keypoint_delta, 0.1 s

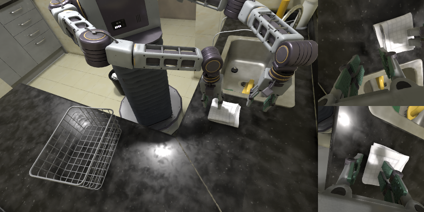R 162 606 465, 14 99 -5, 91 -15 -38, 51. L 325 559 410, -10 99 4, -90 -10 42, 50. Camera 1408, -11 78 61, 99 14 0

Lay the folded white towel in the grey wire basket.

R503523498506500499498500503
